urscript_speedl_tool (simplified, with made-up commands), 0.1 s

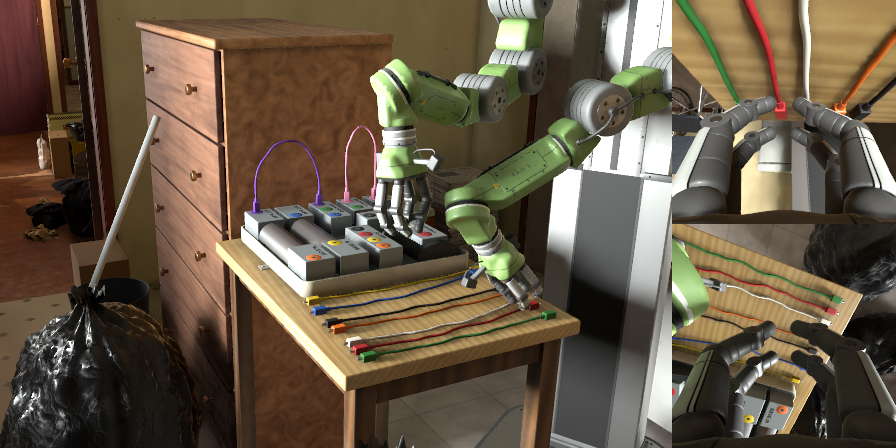R 128 426 1279, 9 99 -9, -69 0 -72, 14, tips 18 -15 147, 18 15 146, -18 15 147, -18 -15 147. L 381 604 1375, 54 80 24, -42 0 91, 16, tips 18 16 146, 18 -16 147, -18 -16 147, -18 16 147. Base. Camera 636, 0 31 95, 100 0 0

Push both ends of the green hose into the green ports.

right: speedl(in_tool([0.000, 0.000, 0.000, 0.00, 0.00, 0.00]), a=5)
right: rq_move(227)
right: set_thumb([0.000, 0.000, 0.000])
right: set_index([0.000, 0.000, 0.000])
right: set_middle([0.000, 0.000, 0.000])
right: set_ring([0.000, 0.000, 0.000])
left: speedl(in_tool([-0.055, -0.053, -0.020, 0.00, 0.00, 0.00]), a=5)
left: rq_move(223)
left: set_thumb([0.000, 0.000, 0.000])
left: set_index([0.000, 0.000, 0.000])
left: set_middle([0.000, 0.000, 0.000])
left: set_ring([0.000, 0.000, 0.000])
set_base([0.000, 0.000, 0.00])
